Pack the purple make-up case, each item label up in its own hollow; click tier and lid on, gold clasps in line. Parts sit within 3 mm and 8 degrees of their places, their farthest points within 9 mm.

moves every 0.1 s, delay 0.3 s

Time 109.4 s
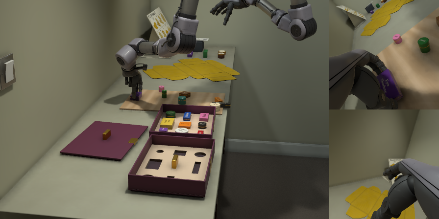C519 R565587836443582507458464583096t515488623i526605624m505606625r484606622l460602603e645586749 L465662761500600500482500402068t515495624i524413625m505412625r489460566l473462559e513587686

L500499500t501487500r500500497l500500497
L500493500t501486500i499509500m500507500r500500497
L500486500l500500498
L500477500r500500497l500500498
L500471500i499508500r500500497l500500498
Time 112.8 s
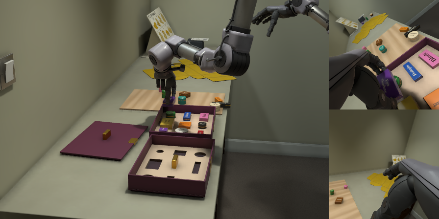C519 R605587757444582507458464584096t515488623i526605624m505606625r484606622l460602603e683586670 L504644684500600500482500402065t515494624i524414625m505413625r488457555l472460550e551587602

B451507499
B456507499
B463506500
B470505500
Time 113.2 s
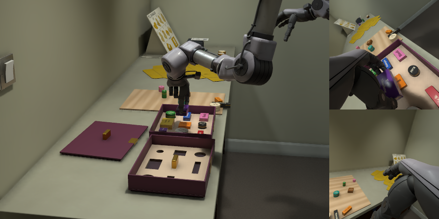C519 R616587733444582507458464584096t515488623i526605624m505606625r484606622l460602603e695586645 L516644660500600500482500402065t515494624i524414625m505413625r488457555l472460550e562587578

B478504500
B486502500
B494501500
hold
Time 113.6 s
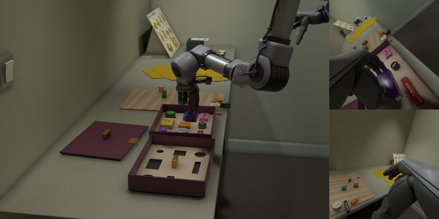C519 R624587718444582507459464584096t515488623i526605624m505606625r484606622l460602603e702586630 L523644645500600500481500402065t515494624i524414625m505413625r488457555l472460550e569587563

hold
hold
hold
hold
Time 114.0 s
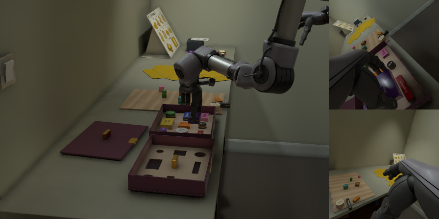C519 R625587715443582507459464584096t515488623i526605624m505606625r484606622l460602603e704586627 L525644642500600500481500402065t515494624i524414625m505413625r488457555l472460550e571587559

L496500494
L492500486
L486500476
L482500470
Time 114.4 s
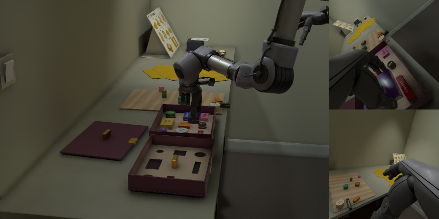C519 R625587715443582507459464584096t515488623i526605624m505606625r484606622l460602603e704586627 L524644642500600500481500402065t515494624i524414625m505413625r488457555l472460550e571587560

L477499463
L473500456
L471500453
L472500453
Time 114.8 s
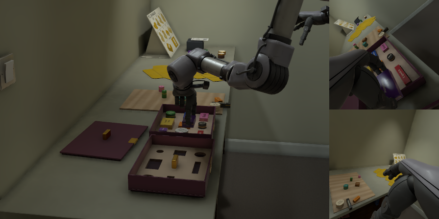C519 R625587715443582507459464584096t515488623i526605624m505606625r484606622l460602603e704586627 L518644631500600500481500402065t515494624i524414625m505413625r488457555l472460550e565583550

L471500452
L471500453
L471501453t500486500
L473503455
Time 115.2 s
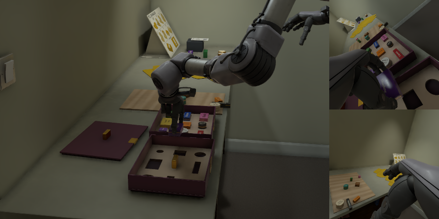C519 R625587715443582507459464584096t515488623i526605624m505606625r484606622l460602603e704586627 L506644611500600500481500402065t515494624i524414625m505413625r488457555l472460550e551571533

L476509460
L481516468
L489523481
L497525494
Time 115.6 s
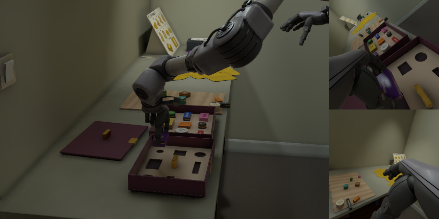C519 R625587715443582507459464584096t515488623i526605624m505606625r484606622l460602603e704586627 L493645591500600500481500402065t515494624i524414625m505413625r488457555l472460550e540557524

L500521501
L500515501
L500509500499500501500
L501505500
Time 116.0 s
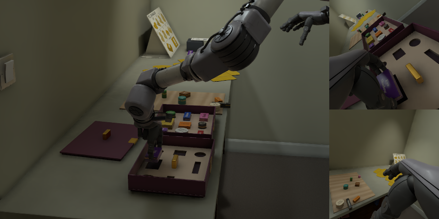C519 R625587715444582507459464584096t515488623i526605624m505606625r484606622l460602603e704586627 L489655584501600500481500402065t515494625i524414625m505413625r488457555l472460550e540560528

hold
hold
Lt502485499
L500500500
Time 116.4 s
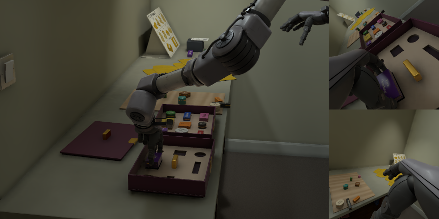C519 R625587715444582507459464584096t515488623i526605624m505606625r484606622l460602603e704586627 L489658584500600499481499402065t515494625i524414625m505413625r488457555l472460550e541564532

hold
L500501499
L500502499501499500500
L500503500
L500504500
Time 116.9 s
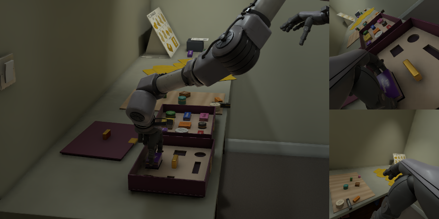C519 R625587715443582507459464584096t515488623i526605624m505606625r484606622l460602603e704586627 L489658584500600499481499402065t515494624i524414625m505413625r488457555l472460550e541564532

L500505500
L500505500
hold
hold
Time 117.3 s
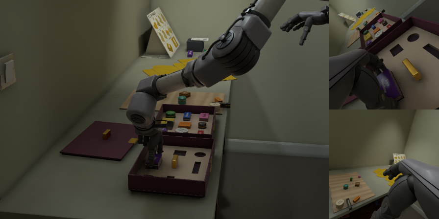C519 R625587715444582507459464584096t515488623i526605624m505606625r484606622l460602603e704586627 L489660584500600500482500402065t515494624i524414625m505413625r488457555l472460550e541564533

hold
hold
hold
hold
hold
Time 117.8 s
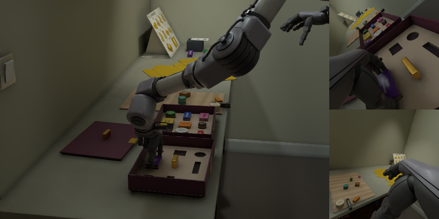C519 R625587715443582507459464584096t515488623i526605624m505606625r484606622l460602603e704586627 L489661584500600500482500402065t515494624i524414625m505413625r488457555l472460550e541565534

Lt501493500i500504500m500503499
L499501500t500499500i500501500m500501500
Lt500501500i500499500m500499500
L500499500i500499500
Lt500501500i500499500m500499500
Li500499500m500498500
Lt500504500i500495500m500495500r500500501
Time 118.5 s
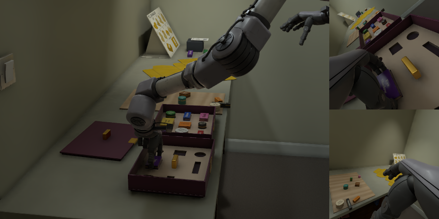C519 R625587715443582507459464584096t515488623i526605624m505606625r484606622l460602603e704586627 L489661584500600500482500402068t515496624i524413625m505413625r488457555l472460550e541565534

Lt500505500i501494500m500495500r500502505l500501504
Lt500504500m500496500r500501505l500501505
L500498500t500501500i500498500r500501505l500501505
L500492500r500501506l500501504
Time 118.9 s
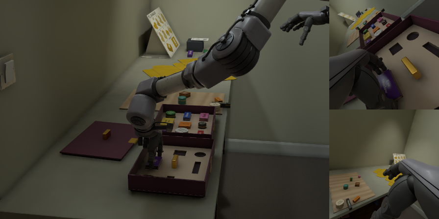C519 R625587715443582507459464584096t515488623i526605624m505606625r484606622l460602603e704586627 L489661584500600500482500402073t515498624i524410625m505409626r488457556l472460550e541565534

L500484500t500497500i500502500m500502500r500501506l500502505
L498475502500499500500t500494500i499506500m500506500
L496471508500496500500t500491500i499509500m500509500
L493476520500490499500t500489500i499511500m500511500
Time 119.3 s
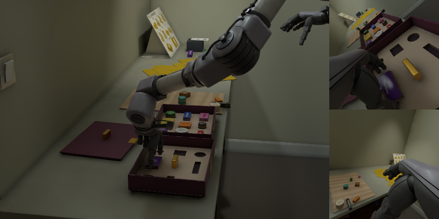C519 R625587715443582507459464584096t515488623i526605624m505606625r484606622l460602603e704586627 L489659584500600500482500402079t515500624i525406625m505407625r489460563l473461557e541564532

L489485530500485499500t500498500i500501500m500501500
L487493536500482500500t500494500i500502500m500502499r500500499l500500499
L486497537500481501500t500499500i500502500m500502500r500501500l500500499
L486499536500482500500t500496500i500505500m500505500l500499500
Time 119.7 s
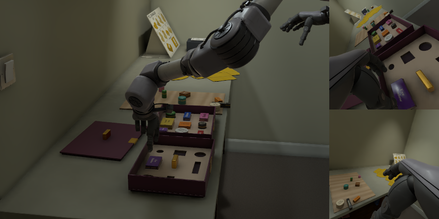C519 R625587715443582507459464584096t515488623i526605624m505606625r484606622l460602603e704586627 L487648590500600500492500400058t515490624i524417625m505417626r489460566l473463560e539558526

L485500537500482500500t500497500i500505500m500505500l500500501
L485500538500481501500t500495500i500502500m500502500r500499499l500499500
L486501536500481501500t500499500i500501500m500501500r500499500l500501500
L486501535500482501500t500499500i500501500m500501500
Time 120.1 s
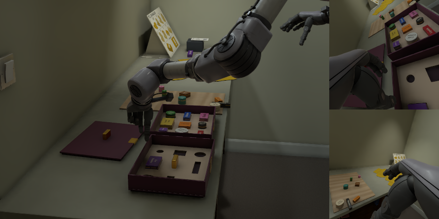C519 R625587715444582507459464584096t515488623i526605624m505606625r484606622l460602603e704586627 L481647605501600500519499402054t515488624i524419625m505419625r489461566l473462559e542566534

L485501536500482501500
L486500535500482500500
L488500533500483500500
L489501529499485501500l500499500
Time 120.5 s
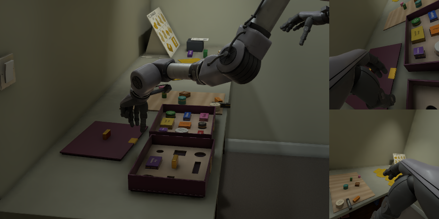C519 R625587715444582508459464584096t515488623i526605624m505606625r484606622l460602603e704586627 L474647621501600500545500411049t515485624i523421625m505421625r489460566l473463560e546575550

L490501525499487501500
L493501520500490501500
L495500514500493500500
L498501507
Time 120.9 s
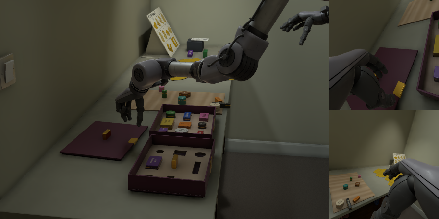C519 R625587715444582508459464584096t515488623i526605624m505606625r484606622l460602603e704586627 L469647635501600500565499424048t515485624i523421625m505422625r489460566l473463559e548579568

hold
hold
hold
L500500500
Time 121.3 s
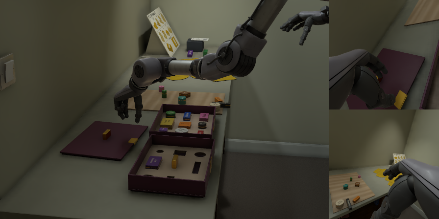C519 R625587715443582507459464584096t515488623i526605624m505606625r484606622l460602603e704586627 L467647640501600500571499430048t515485624i523421625m505422625r489460566l473462560e548579577

hold
B502498500
B505492500
B509484500
B513476500
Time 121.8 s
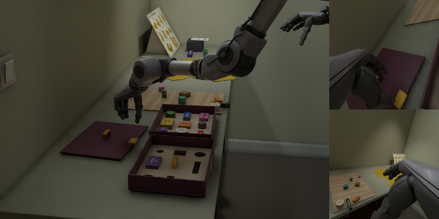C519 R625587715443582507459464584096t515488623i526605624m505606625r484606622l460602603e704586627 L467647640501600500571499430048t515485624i523421625m505422625r489460566l473462560e548579577

B518468500
B522461500
B526456500
B528451500
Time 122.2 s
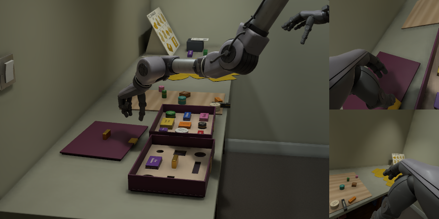C519 R629587723443582507459464584096t515488623i526605624m505606625r484606622l460602603e707586633 L471647647501600500571499430048t515485624i523421625m505422625r489460566l473462560e551579583

B530447500
B533443499
B535439499
B535439500
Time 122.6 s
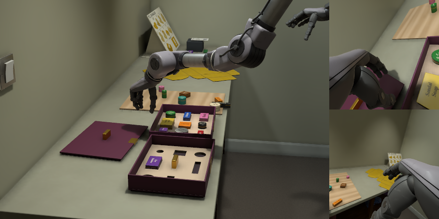C519 R639587743443582507459464584096t515488623i526605624m505606625r484606622l460602603e716586653 L481647668501600500571500430048t515485624i523421625m505422625r489460566l473462560e560579602

B535439500
B535439500
B533441500
B532444500
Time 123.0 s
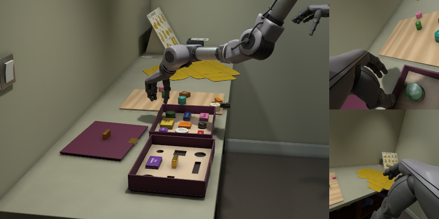C519 R652587770443582507459464584096t515488623i526605624m505606625r484606622l460602603e729586679 L494647695501600500571499430048t515485624i523421625m505422625r489460566l473462560e573579629

B529449500
B526454500
B523459500
B519467499
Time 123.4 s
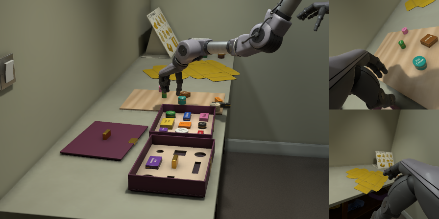C519 R665587796444582508459464584096t515488623i526605624m505606625r484606622l460602603e741586705 L507647721501600500571499430048t515485624i523421625m505422625r489460566l473462560e585579655

B515474500
B511481500
B507488500
hold
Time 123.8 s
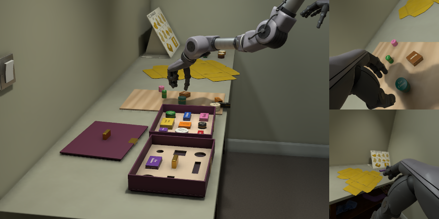C519 R673587814444582508459464584096t515488623i526605624m505606625r484606622l460602603e750586724 L515647739501600500571499430048t515485624i523421625m505422625r489460566l473462560e594579674

hold
hold
hold
hold
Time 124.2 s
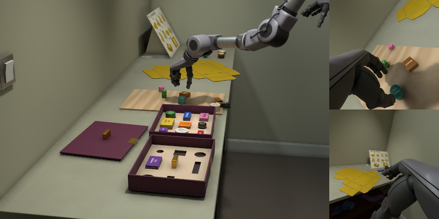C519 R675587818443582507459464584096t515488623i526605624m505606625r484606622l460602603e753586730 L517647743501600500571499430048t515485624i523421625m505422625r489460566l473462560e597579680

hold
L500505500
L500511500
L501515500
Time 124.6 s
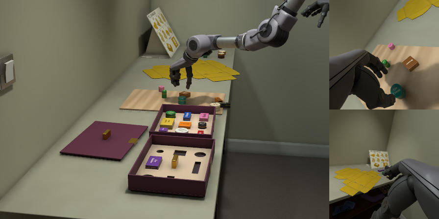C519 R675587818444582508459464584096t515488623i526605624m505606625r484606622l460602603e753586730 L517647743501600500571499430048t515485624i523421625m505422625r489460566l473462560e597579680

L501516500500499501500
L500513500
L500509499
L500504499
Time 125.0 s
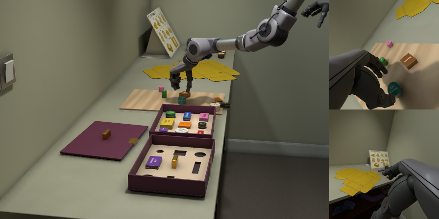C519 R675587818444582508459464584096t515488623i526605624m505606625r484606622l460602603e753586730 L517652743501600500571499430048t515485624i523421625m505422625r489460566l473462560e597579682

hold
hold
hold
L499506500
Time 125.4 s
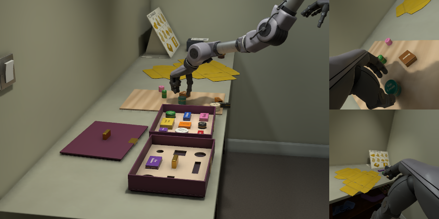C519 R675587818443582508459464584096t515488623i526605624m505606625r484606622l460602603e753586730 L517655743500600500572500430048t515485624i523421625m505422625r489460566l473462560e597578684

L499512500
L500514501
L500513500t500498500i500502500m500502500
L500510500t500495500i500505500m500505500
L500506500t500492500i499508500m500508500
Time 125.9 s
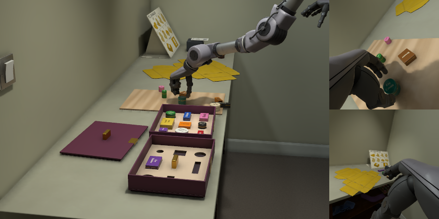C519 R675587818444582508459464584096t515488623i526605624m505606625r484606622l460602603e753586730 L517657743500600500572500430048t515485624i523421625m505422625r489460566l473462560e597578685

L500504500t500490500i499507500
Lt500496500i500502500m500502500r500500499
Lt500492498i500504499m500504499r500500497l500500498
Lt501489497i500506498m500506498
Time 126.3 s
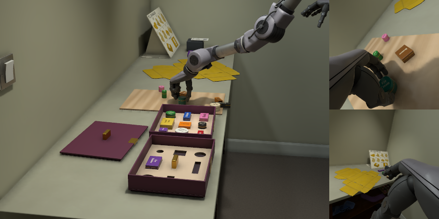C519 R675587818443582508459464584096t515488623i526605624m505606625r484606622l460602603e753586730 L517662743500600500572500430040t515481624i523426625m505426625r489460566l473462560e596577689

Lr500500497l500500497
Lt501490498i500506499m500507498r500500497
L500498500l500500498
L500492500r500500497l500500498
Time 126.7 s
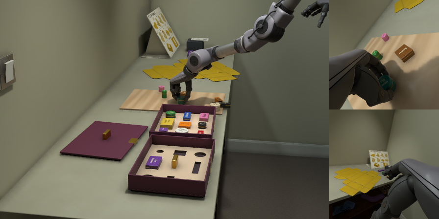C519 R675587818444582508459464584096t515488623i526605624m505606625r484606622l460602603e753586730 L517662743500600500572500430030t515475624i523430625m505430625r489460564l473462558e596577689

L500484499t500489498m500505499r500500497l500500498
L500473499
L500466496500498500500r500499497l500499498
L501469480500493500500
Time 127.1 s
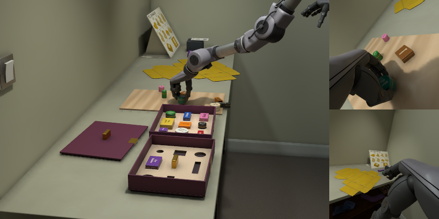C519 R675587818444582508459464584096t515488623i526605624m505606625r484606622l460602603e753586730 L517661743500600500572500430030t515475624i523430625m505430625r489460561l473462556e596577688

L503477461500487500500
L505488449500484499500t502489498m500506498r500499499l500499498
L505496446500482499500
L504499444500481500500
